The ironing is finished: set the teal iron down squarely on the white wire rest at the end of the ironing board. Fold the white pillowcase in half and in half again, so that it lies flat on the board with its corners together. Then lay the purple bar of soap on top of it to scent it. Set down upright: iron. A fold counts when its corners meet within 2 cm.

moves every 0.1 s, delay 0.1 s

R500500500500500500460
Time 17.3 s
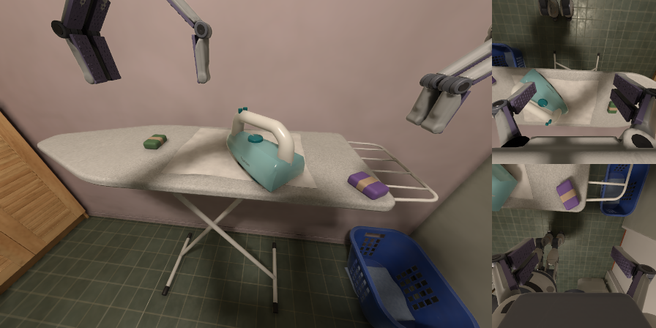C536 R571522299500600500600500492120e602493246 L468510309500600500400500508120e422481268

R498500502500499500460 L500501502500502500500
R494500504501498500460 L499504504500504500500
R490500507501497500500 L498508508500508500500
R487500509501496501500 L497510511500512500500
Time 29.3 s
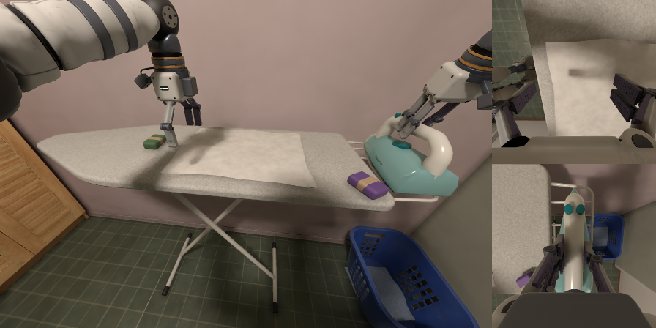C536 R604542347505594534599499488028e600506263 L458547350500600500512500599120e428506291

hold
R500500499500500500540 L499500499500500500460
R500500499500500500540
R500499499500500500540 L500500500
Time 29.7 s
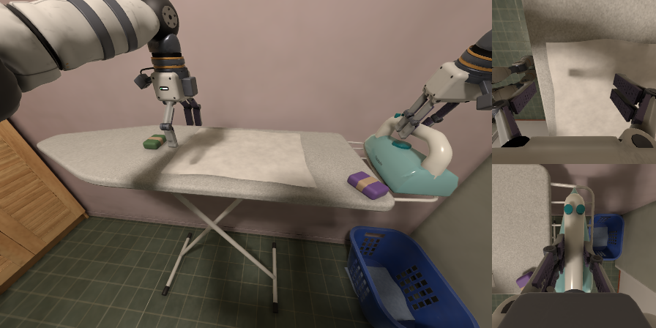C536 R604543347505594534599499488028e600506263 L458547350500600500512500599120e428506291

R500499499500500500540
R500501500500500500539
R500501500
hold
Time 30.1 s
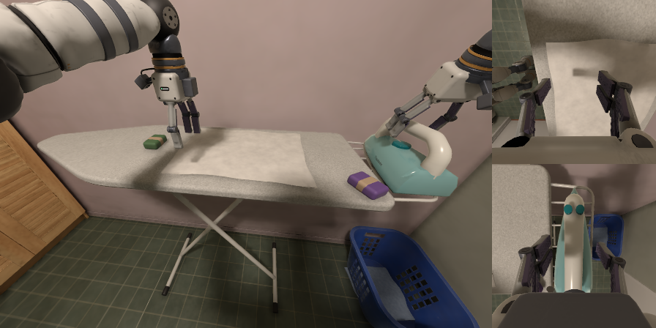C536 R604542347505594534599499488081e600506263 L458548350500600500512500599080e429507291

hold
hold
hold
hold
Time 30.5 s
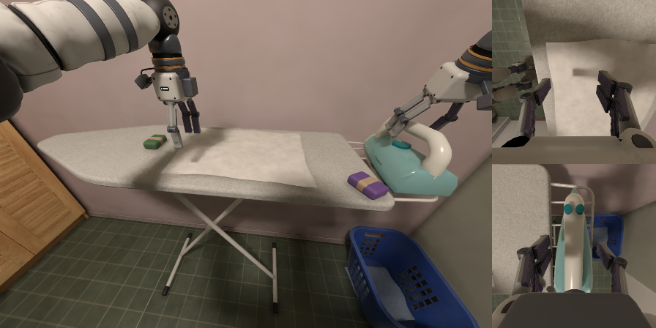C536 R604542347505594534599499488080e600506262 L458548350500600500512500599080e429507291

hold
R500497499
R499492496500500501500
R499482492
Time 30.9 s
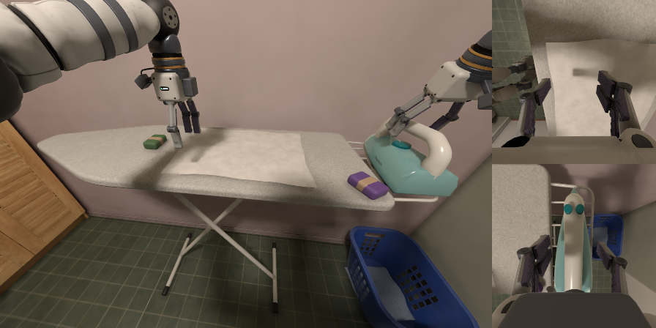C536 R604542347505594534599499488080e600506262 L458548350500600500512500599080e429507291

R499470488
R493465488499497499500
R485470489498492498500
R478483494497487498500
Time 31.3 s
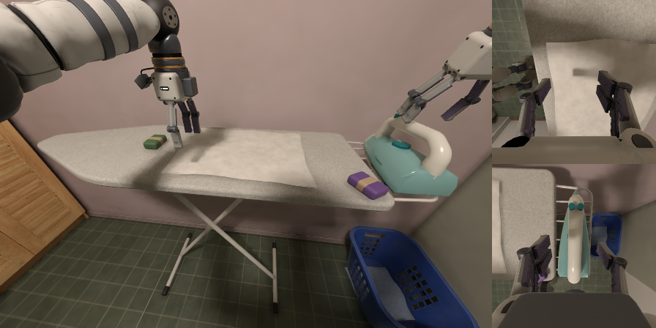C536 R602530343504594534600499491080e599501260 L458547350500600500512500599080e429507291

R474497498496483498500 L500500500
R473506501496482498500
R473509502496482497500
R473510502496481497500e493504510
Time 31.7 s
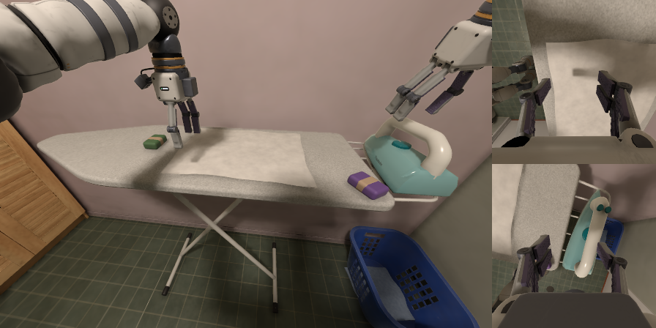C536 R591529342500596529599496515080e595499262 L458548350500600500512500599080e429507291

R473509502496481497500e492505511
R474509502496481498500
R473508502496481498500
R473509502496482498500
